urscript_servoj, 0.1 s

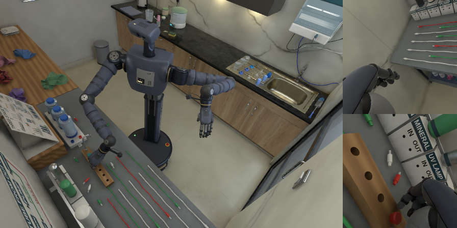R joints 63 18 -93 70 27 -80 76, 620 -152 886, -9 -33 -94, 96 -27 0, 21, tips 15 22 125, 15 72 125, 6 43 74, -10 40 66, -21 39 60. L joints 106 107 -84 137 74 -84 49, 359 429 1211, 0 0 -100, -94 -34 0, 96, tips 15 12 123, 21 -106 124, 4 -106 125, -13 -107 122, -28 -104 102. Torso joints 826. Base. Camera 1097 354 2079, -67 -10 -74, -25 96 11
servoj([1.1067, 0.3065, -1.6297, 1.2149, 0.4788, -1.3938, 1.3246]) # right
rq_move(200) # right
set_thumb([0.015, 0.022, 0.125]) # right
set_index([0.015, 0.072, 0.125]) # right
set_middle([0.006, 0.043, 0.074]) # right
set_ring([-0.010, 0.040, 0.066]) # right
set_little([-0.021, 0.039, 0.060]) # right
servoj([1.8530, 1.8652, -1.4726, 2.3916, 1.2966, -1.4574, 0.8537]) # left
rq_move(0) # left
set_thumb([0.015, 0.012, 0.123]) # left
set_index([0.021, -0.106, 0.124]) # left
set_middle([0.004, -0.106, 0.125]) # left
set_ring([-0.013, -0.107, 0.122]) # left
set_little([-0.028, -0.104, 0.102]) # left
set_torso([0.826])
set_base([0.000, 0.000, 0.0000])

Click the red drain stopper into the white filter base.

servoj([1.1056, 0.3071, -1.6300, 1.2152, 0.4773, -1.3926, 1.3254]) # right
rq_move(204) # right
set_thumb([0.015, 0.025, 0.125]) # right
set_index([0.015, 0.069, 0.125]) # right
set_little([-0.021, 0.039, 0.059]) # right
set_base([0.000, 0.000, 0.0001])
